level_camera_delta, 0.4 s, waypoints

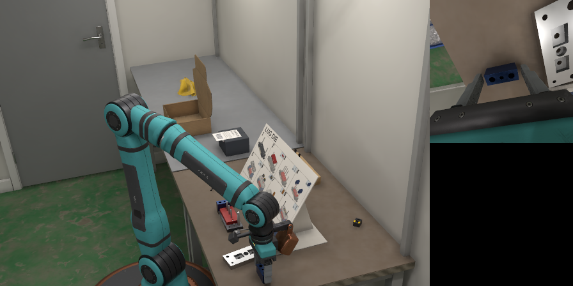R 76 1081 1237, 0 100 0, -28 0 96, 72. Base. Camera 1108, -3 46 89, 100 6 0

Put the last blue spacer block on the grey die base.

R499500500500499500475 B500500500
